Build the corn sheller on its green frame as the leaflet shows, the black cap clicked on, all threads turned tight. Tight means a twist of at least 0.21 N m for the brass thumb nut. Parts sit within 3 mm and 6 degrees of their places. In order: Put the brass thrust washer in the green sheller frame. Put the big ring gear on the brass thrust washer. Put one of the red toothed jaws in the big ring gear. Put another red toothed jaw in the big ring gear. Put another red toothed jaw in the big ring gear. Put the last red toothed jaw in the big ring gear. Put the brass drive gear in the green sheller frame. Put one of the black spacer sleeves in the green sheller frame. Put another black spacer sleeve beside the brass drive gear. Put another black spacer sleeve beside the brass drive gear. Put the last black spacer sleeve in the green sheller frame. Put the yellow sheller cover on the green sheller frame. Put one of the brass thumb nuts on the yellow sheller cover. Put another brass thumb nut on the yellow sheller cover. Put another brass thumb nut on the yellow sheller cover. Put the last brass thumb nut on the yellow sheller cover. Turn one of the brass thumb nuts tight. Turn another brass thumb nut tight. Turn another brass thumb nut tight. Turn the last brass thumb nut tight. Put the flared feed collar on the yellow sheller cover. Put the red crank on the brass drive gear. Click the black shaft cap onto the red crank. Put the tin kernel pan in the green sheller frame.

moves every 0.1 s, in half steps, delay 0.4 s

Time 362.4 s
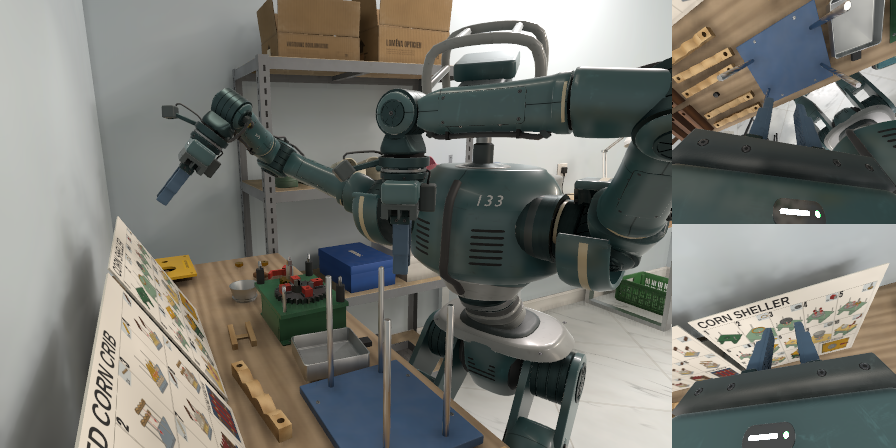C513 R414534452438576481467496594030e461520529 L523553397500600500524500597030e585499355

R441476591501518510500
R441476591501518510500
R440478590498518511500
R441478588498518511500
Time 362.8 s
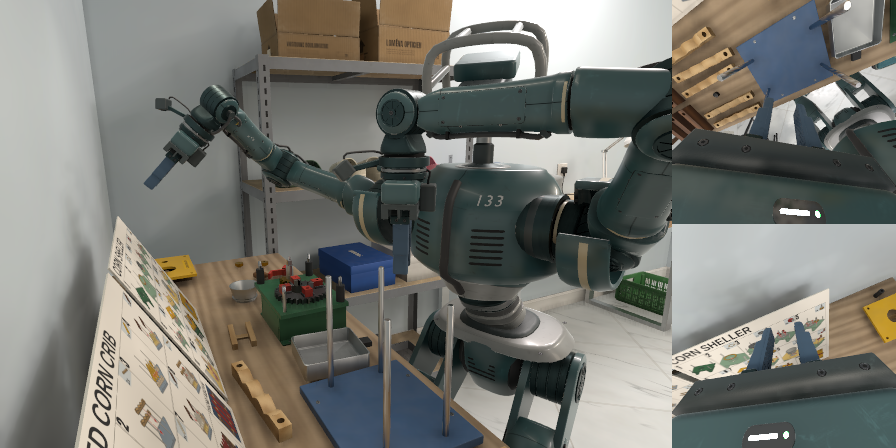C513 R401529471432572490481495598030e463528536 L523553397500600500524500597030e585499355

R441476588498518511500
R442482586497516512500
R441488588499516513500
R440500590500516512500
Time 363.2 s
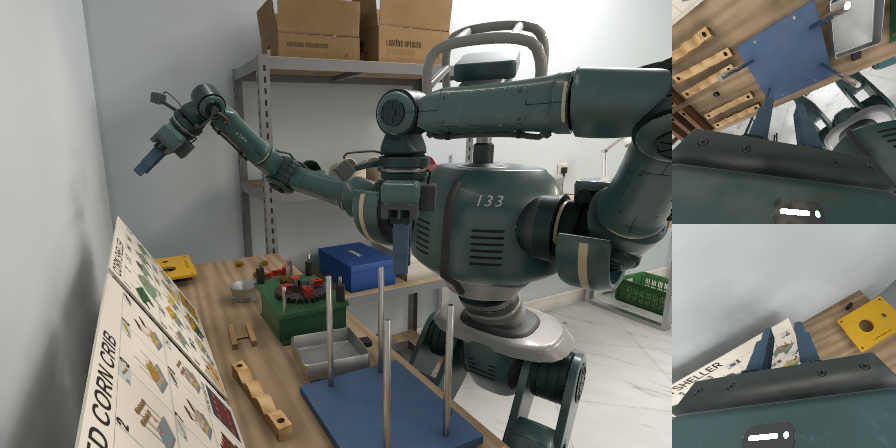C513 R388524491426567499494495600030e464533539 L523553397500600500524500597030e585499355

R439510587498516511500
R440524585497516512500
R442536582498516511500
R446550575499514509500
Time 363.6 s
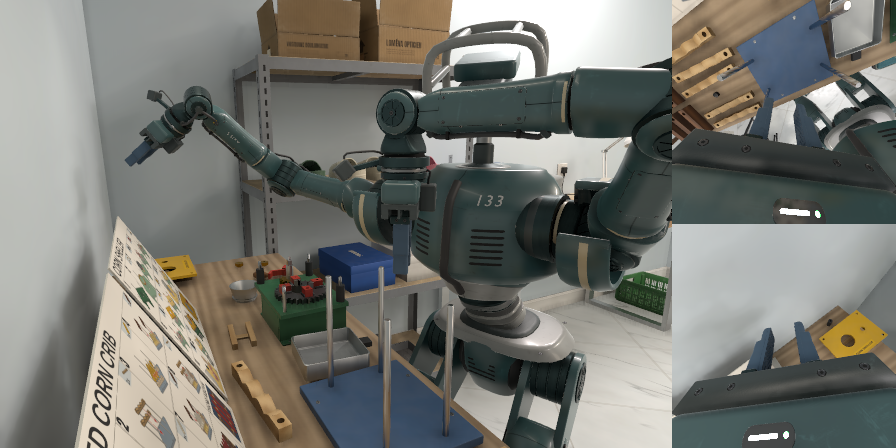C513 R375521511421561508507496600030e465535541 L523553397500600500524500597030e585499355

R450560565499512509500
R453572560500510507500
R458580554500508507500
R462586547501508505500
